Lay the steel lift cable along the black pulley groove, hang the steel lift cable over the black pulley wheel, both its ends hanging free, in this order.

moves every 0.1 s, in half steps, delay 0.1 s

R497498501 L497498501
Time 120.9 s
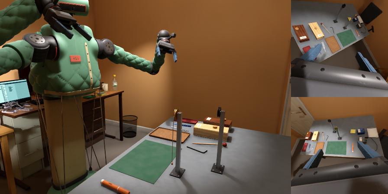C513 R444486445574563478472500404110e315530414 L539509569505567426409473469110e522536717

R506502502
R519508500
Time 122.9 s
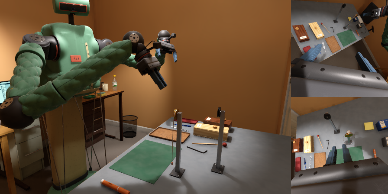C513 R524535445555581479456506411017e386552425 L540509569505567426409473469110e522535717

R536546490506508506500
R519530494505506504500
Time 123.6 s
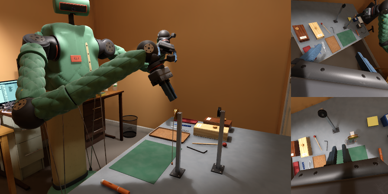C513 R532545443548585479451507413017e395554429 L539509569505567426409473469110e522535718

hold
R494496498
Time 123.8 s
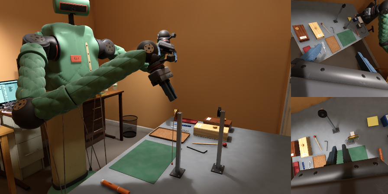C513 R532545443548585479451507413017e395554429 L540509569505567426409473469110e522535718

hold
hold
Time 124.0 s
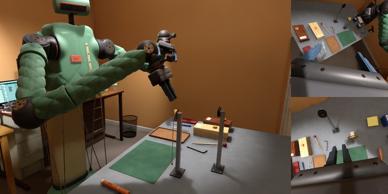C513 R532545443548585479450507413017e394554429 L540509569505567426409473469110e522535717

hold
R496512499
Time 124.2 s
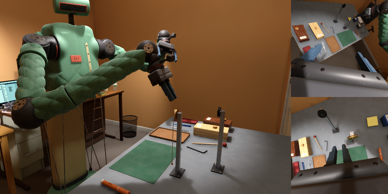C513 R532545443548585479451507413017e394554429 L539509569505567426409473469110e522535717

R495530496e498520510
R493548489e490528511
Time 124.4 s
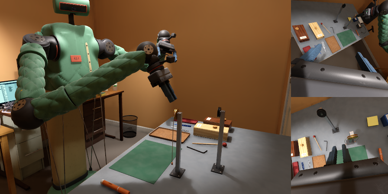C513 R532547443548585479450507413017e394554429 L540509569505567426409473469110e522535717

R493556485e483530511
R496560482500502500500
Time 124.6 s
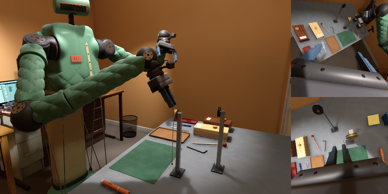C513 R531553441548585479451507413017e392557430 L540509569505567426409473469110e522535717

R504556484
R514548486
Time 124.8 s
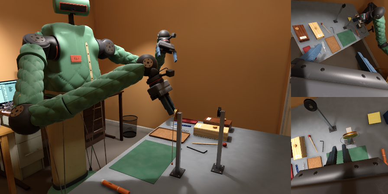C513 R531560439548585479450507414017e390560431 L539509569505567426409473469110e522535717

R519542483
R521534484
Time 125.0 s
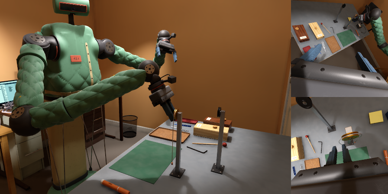C513 R534566438548585479450507414017e389562432 L539509569505567426409473469110e522535718

R518524485
R513514488
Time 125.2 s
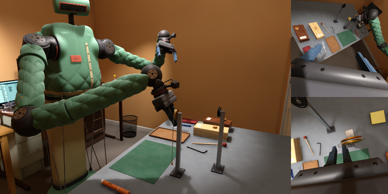C513 R536569436548585479450507414017e390563433 L540509569505567426409473469110e522535717

R507506492
R501500496
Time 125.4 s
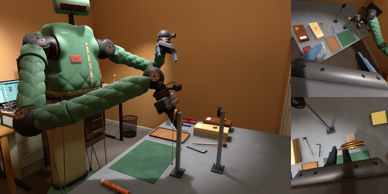C513 R538571435548585479450507414017e391563433 L540509569505567426409473469110e522535717

hold
hold
R496496499500500500497
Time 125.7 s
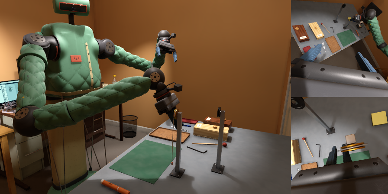C513 R538571435548585479450507414017e392563433 L539509569505567426409473469110e522535717

hold
hold
R497498501
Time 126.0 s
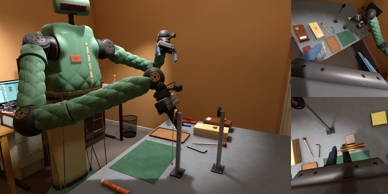C513 R538571434548585479450507414014e392563433 L540509569505567426409473469110e522535717

R497498501501500498497
hold
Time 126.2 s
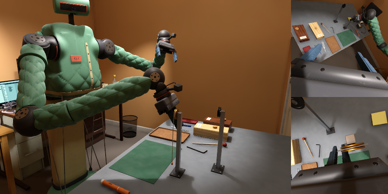C513 R538571435548585479450507414011e392563433 L540509569505567426409473469110e522535717

R496496499500500500497
hold
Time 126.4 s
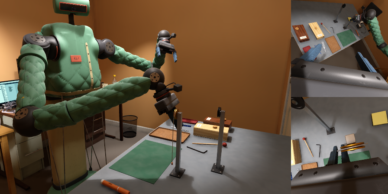C513 R538571435548585479450507414007e391563433 L540509569505567426409473469110e522535717

R498496499500500500497
hold
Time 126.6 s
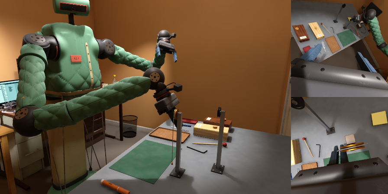C513 R538571434548585479450507414001e391563433 L539509569505567426409473469110e522535717

hold
hold
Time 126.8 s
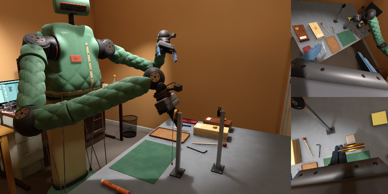C513 R538571434548585479450507414001e392563433 L540509569505567426409473469110e522535717

hold
hold
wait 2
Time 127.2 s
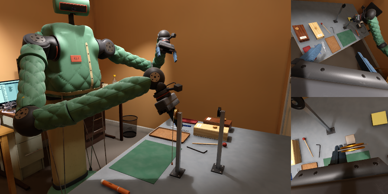C513 R538571434548585479450507414001e392563433 L540509569505567426409473469110e522535717

R496496501
hold
hold
